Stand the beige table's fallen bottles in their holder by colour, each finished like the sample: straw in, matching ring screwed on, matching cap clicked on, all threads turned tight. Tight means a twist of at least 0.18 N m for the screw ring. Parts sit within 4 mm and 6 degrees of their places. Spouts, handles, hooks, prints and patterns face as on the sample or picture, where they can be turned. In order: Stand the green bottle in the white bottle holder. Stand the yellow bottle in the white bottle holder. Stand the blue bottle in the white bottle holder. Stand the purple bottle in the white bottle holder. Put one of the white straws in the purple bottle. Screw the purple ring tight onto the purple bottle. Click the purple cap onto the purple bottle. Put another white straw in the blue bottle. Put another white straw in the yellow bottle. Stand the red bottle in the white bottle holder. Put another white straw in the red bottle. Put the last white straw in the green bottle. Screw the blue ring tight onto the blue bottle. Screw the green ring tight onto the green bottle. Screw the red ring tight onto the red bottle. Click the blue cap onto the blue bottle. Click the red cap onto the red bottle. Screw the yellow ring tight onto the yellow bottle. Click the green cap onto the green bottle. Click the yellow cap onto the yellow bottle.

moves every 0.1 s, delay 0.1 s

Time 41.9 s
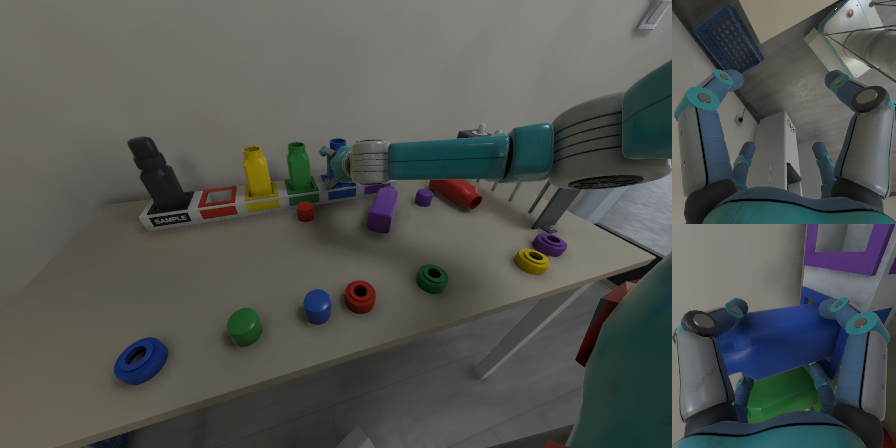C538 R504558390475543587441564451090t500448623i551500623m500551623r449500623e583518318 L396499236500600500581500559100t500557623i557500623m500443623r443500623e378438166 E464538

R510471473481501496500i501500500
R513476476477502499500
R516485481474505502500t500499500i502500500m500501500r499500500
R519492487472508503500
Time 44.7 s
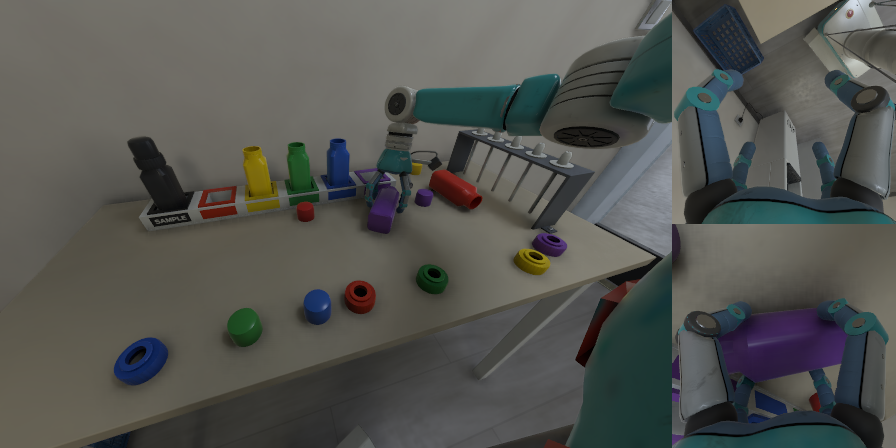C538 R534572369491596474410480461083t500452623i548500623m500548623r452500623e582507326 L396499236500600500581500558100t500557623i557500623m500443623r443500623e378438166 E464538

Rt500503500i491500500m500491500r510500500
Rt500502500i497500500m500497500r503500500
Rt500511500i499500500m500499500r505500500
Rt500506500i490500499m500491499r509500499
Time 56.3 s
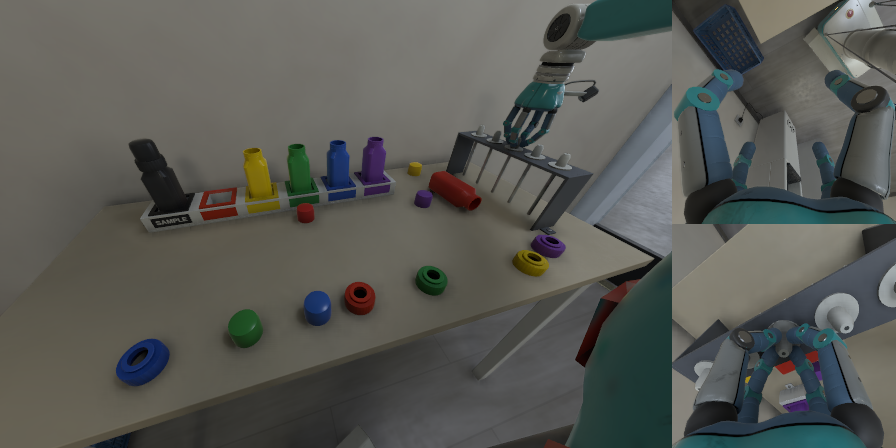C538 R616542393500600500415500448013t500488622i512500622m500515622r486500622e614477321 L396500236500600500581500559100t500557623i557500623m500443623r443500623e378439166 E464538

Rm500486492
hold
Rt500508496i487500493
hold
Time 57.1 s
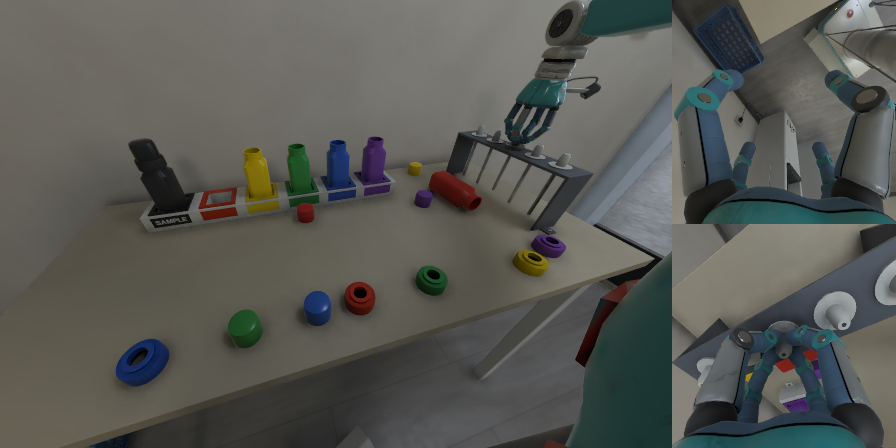C538 R616538393500600500415500448011t500489622i511500622m500514622r486500622e615475321 L396500236500600500581500559100t500557623i557500623m500443623r443500623e378438166 E464538

R500445499
R500435499500501500500
R496433499
R478441501
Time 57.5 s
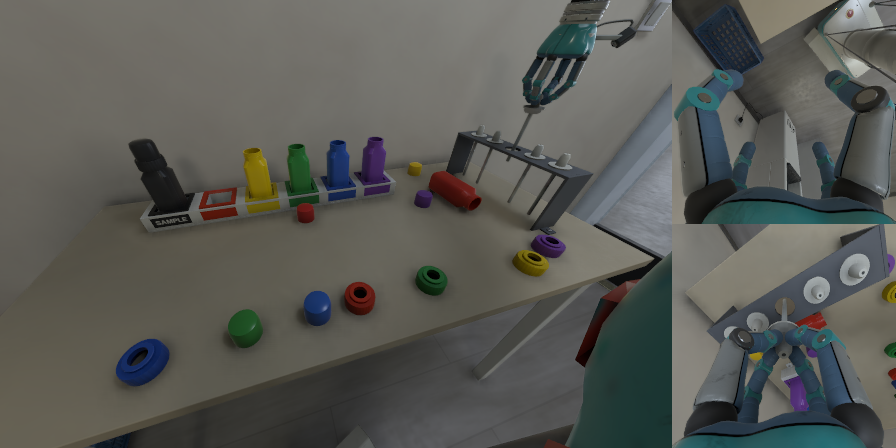C538 R615512393500600501414500448011t500489622i511500622m500514622r486500622e616463321 L396500236500600500581500559100t500557623i557500623m500443623r443500623e378439166 E464538

R458455503
R443474505
R435489506
R431497507500500501500
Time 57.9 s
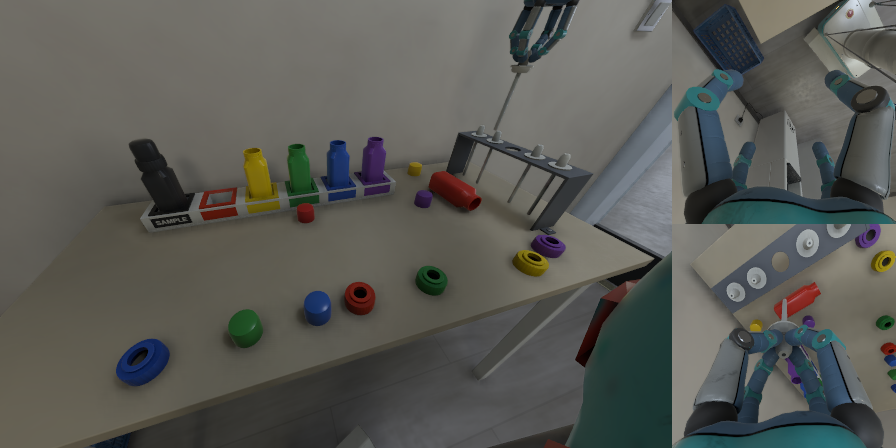C538 R592499395501600500415501448011t500489622i511500622m500514622r486500622e609462327 L396500236500600500581500558100t500557623i557500623m500443623r443500623e378439166 E464538

R430499507
R430500506
R431500506
R432500507
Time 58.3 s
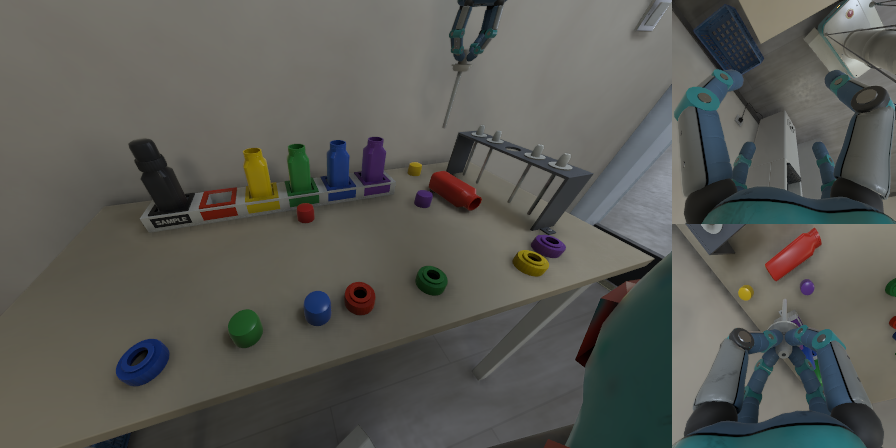C538 R565499398500600500415500448011t500489622i511500622m500514622r486500622e597466334 L396500236500600500581500558100t500557623i557500623m500443623r443500623e378438166 E464538

R433500507
R438501505
R447503504
R463505503
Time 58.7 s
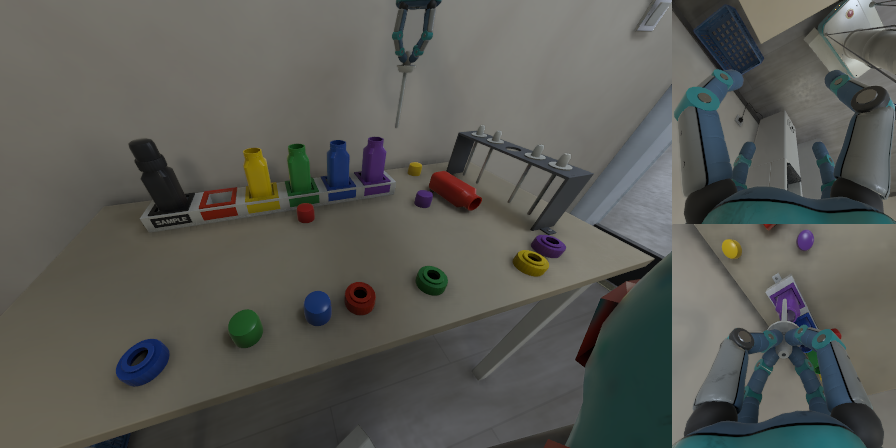C538 R537500400500600500415500448011t500489622i511500622m500514622r486500622e576467340 L396500236500600500581500559100t500557623i557500623m500443623r443500623e378438166 E464538

R478506502
R491504501
hold
hold
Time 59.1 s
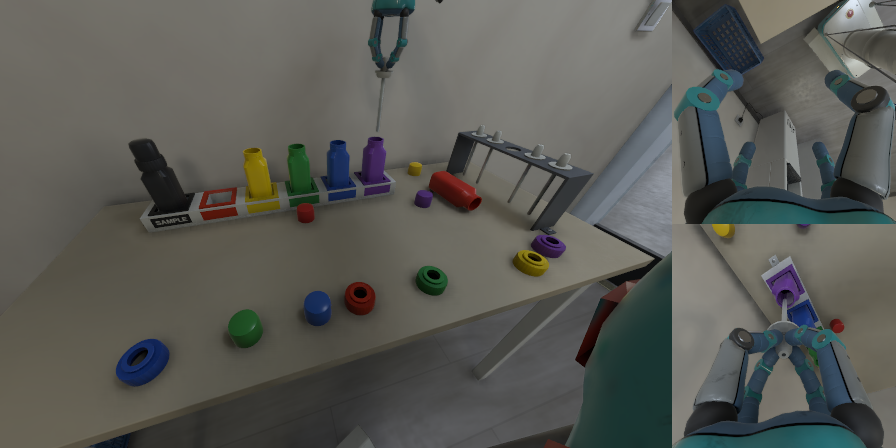C538 R528503401500600500415500448011t500489622i511500622m500514622r486500622e565467341 L396500236500600500581500559100t500557623i557500623m500443623r443500623e378438166 E464538

hold
hold
R499509499
R498522499501500500500
R499535499e507516499
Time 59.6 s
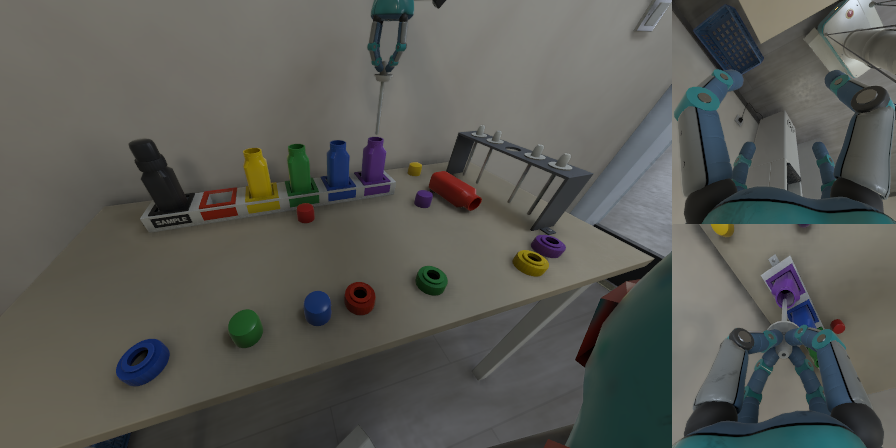C538 R528508401500600501415500448011t500489622i511500622m500514622r486500622e566470341 L396500236500600500581500559100t500557623i557500623m500443623r443500623e378439166 E464538

R500543500e505520498
R501545500e503522497
R500542499
R500536499
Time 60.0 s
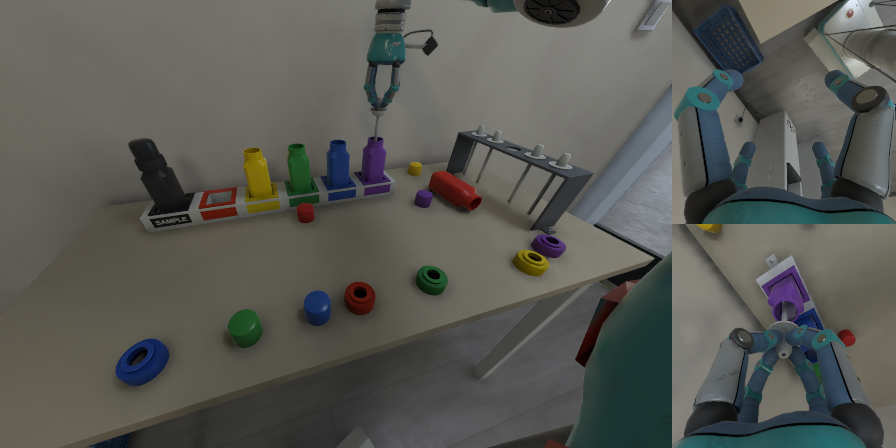C538 R528527401500600501414500448011t500489622i511500622m500514622r486500622e567478340 L396499236500600500581500558100t500557623i557500623m500443623r443500623e378438166 E464538

R500531499
R501523500
R501517500
R501508500
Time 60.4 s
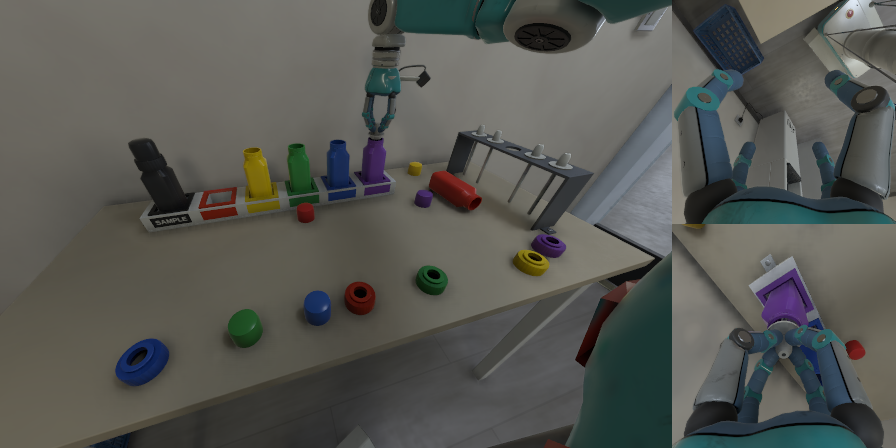C538 R528537401500600501414500448011t500489622i511500622m500514622r486500622e566482339 L396499236500600500581500558100t500557623i557500623m500443623r443500623e378438166 E464538

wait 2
R500498499t500506497i490501495m499490495r511501495
Rt500502499i497500498m500496498r504500498
Rt500499500i501500500m500501500r499500500
Rt500498500i502500500m500502500r498500500
Rt500497500i503500500m500503500r497500500
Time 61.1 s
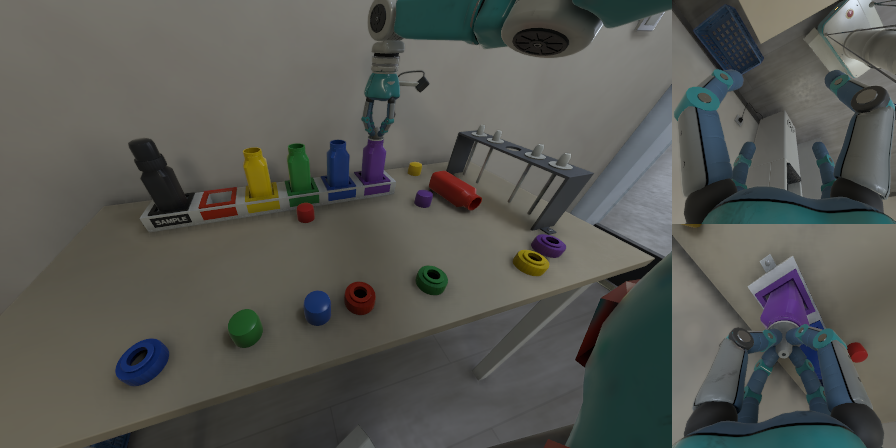C538 R528539401500600501414500448014t500488622i512500622m500515622r485500622e566483339 L396499236500600500581500559100t500557623i557500623m500443623r443500623e378438166 E464538

Rt500496500i504500500m500504500r496500500
Rm500503500
Rt500496500i505500500m500501500r498500500
Rt500496501i504500501m500501501
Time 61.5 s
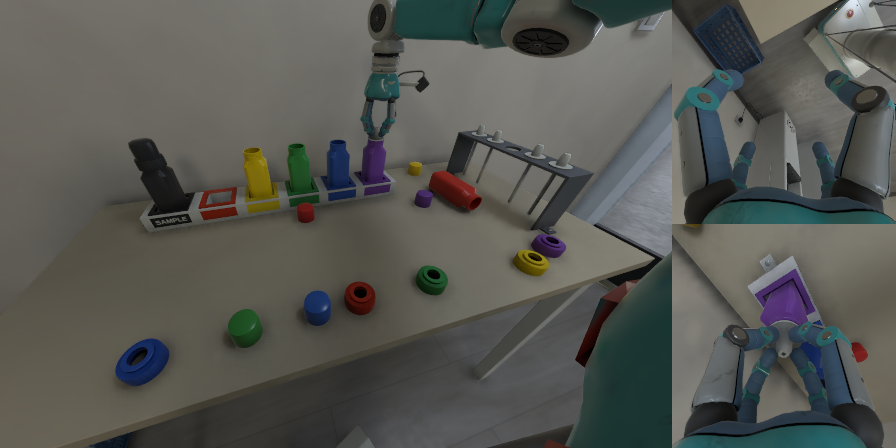C538 R528539401500600501414500448021t500484622i516500622m500519622r481500622e566483339 L396499236500600500581500559100t500557623i557500623m500443623r443500623e378438166 E464538

Rm500501501r499500501
R501497499t500495501i505500501m500504501r496500501
R501489499
R503480498i504500500
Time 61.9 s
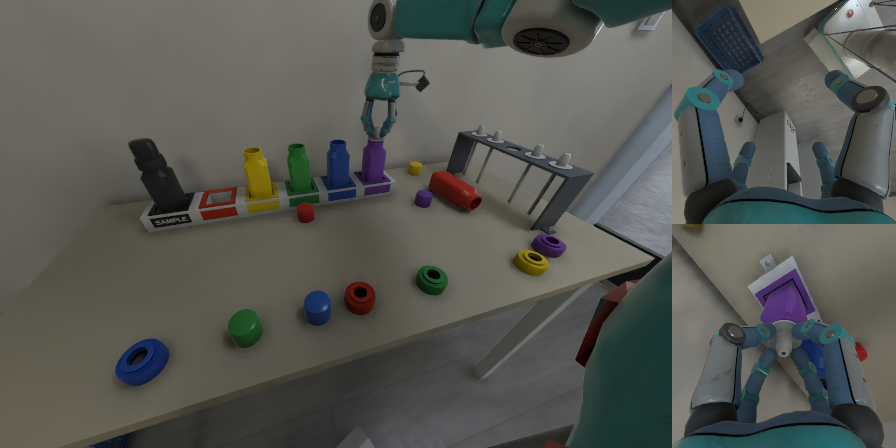C538 R528538401500600501414500448028t500479623i520500623m500521623r479500623e566483339 L396499236500600500581500559100t500557623i557500623m500443623r443500623e378438166 E464538

R514475490500501500500m500502500
R527477479500502500500t500497500i504500500m500504500r497500500
R541486470500503501500t500488500i512500500m500512500r488500500
R549495465499503501500t500484500i516500500m500516500r484500500
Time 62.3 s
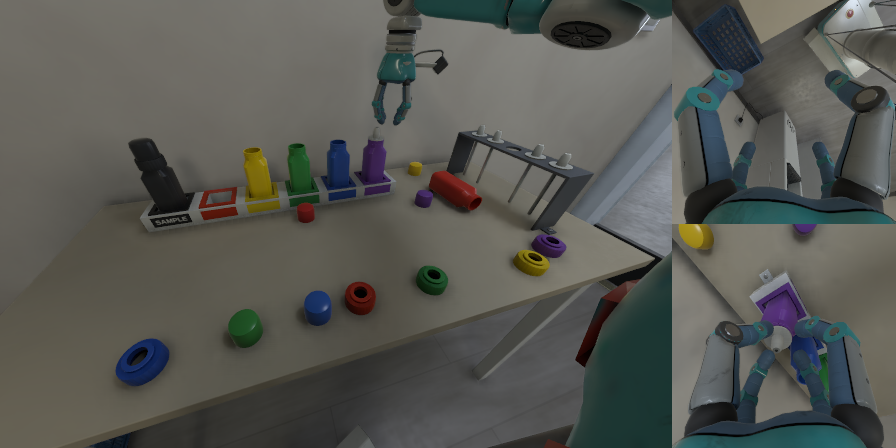C538 R536529395500600502413501450035t500476623i524500623m500524623r476500623e577482338 L396499236500600500581500559100t500557623i557500623m500443623r443500623e378438166 E464538

R552500462499503500500
R552502461499503500500
R552503462500503500500
R552503462500504500500
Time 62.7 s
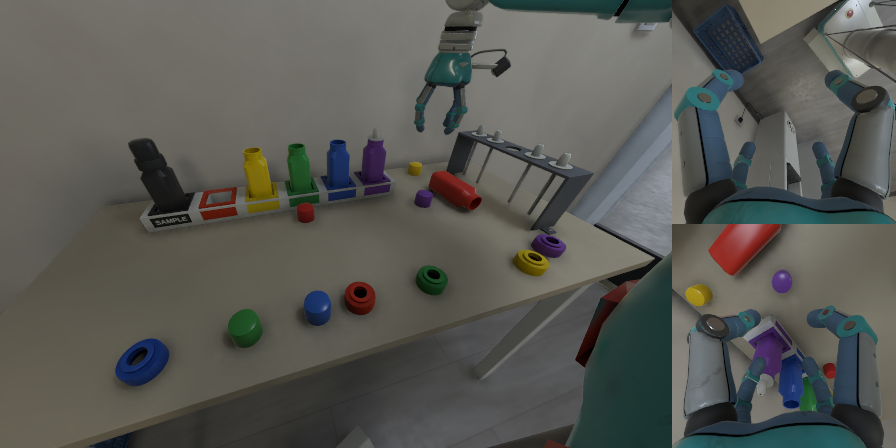C538 R559530379500600501411501454064t500461623i538500623m500538623r462500623e605480328 L396499236500600500581500559100t500557623i557500623m500443623r443500623e378438166 E464538

R548502465499503500500e543456466
R544502468499502500500e529435470
R541502470499502500500e511420475
R537502472499502500500e489414482
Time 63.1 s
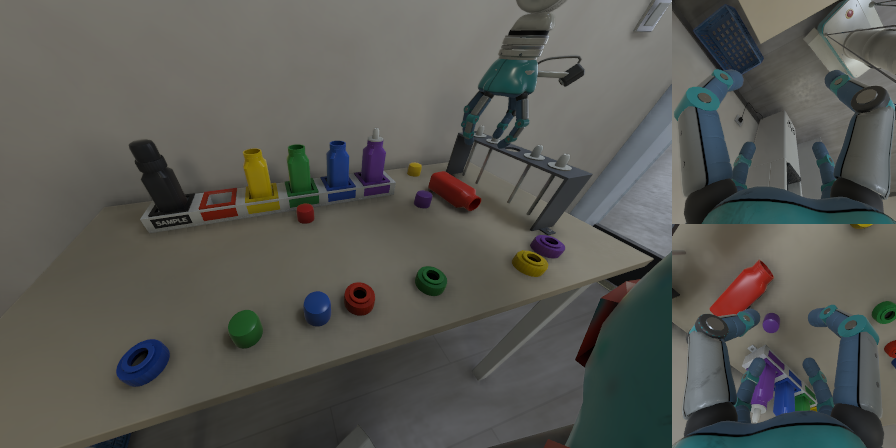C538 R579531365500600501409500458065t500461623i539500623m500539623r461500623e624461313 L396500236500600500581500559100t500557623i557500623m500443623r443500623e378439166 E464538

R536501474500502500500e475423488
R541503472500503500500e475442488
R548505468500504500500
R551512465500504500500
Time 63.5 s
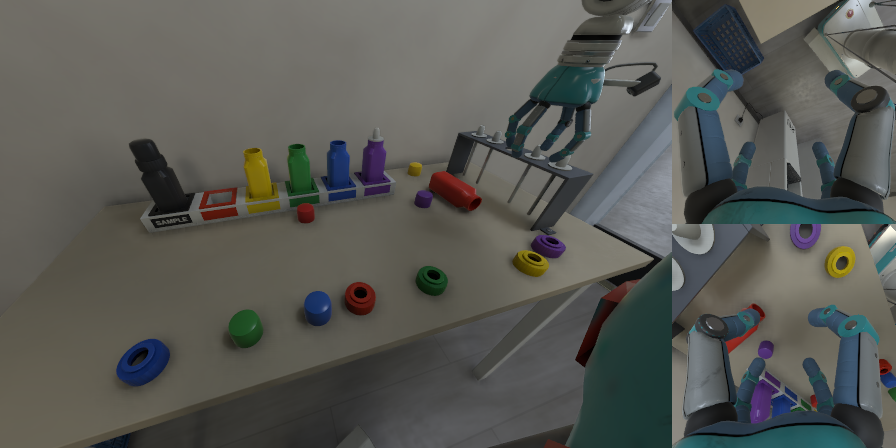C538 R596533352500600500407500463065t500461623i539500623m500539623r461500623e617429306 L396500236500600500581500559100t500557623i557500623m500443623r443500623e378438166 E464538

R550520465500504500500
R539535473500505500500
R522549485499504500500
R510555493499503500500
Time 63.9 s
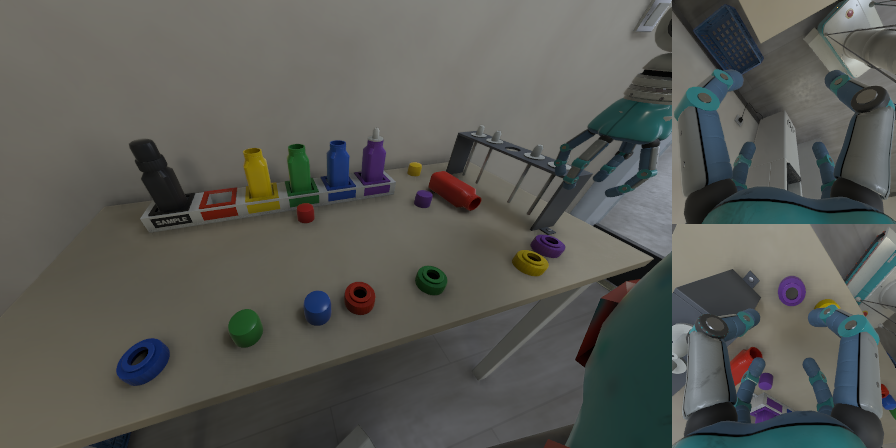C538 R614545340500600501405500469065t500461623i539500623m500539623r461500623e617426303 L396500236500600500581500559100t500557623i557500623m500443623r443500623e378439167 E464538

R503551497500502500500
R501539499
R500526500500501499500
R500513500
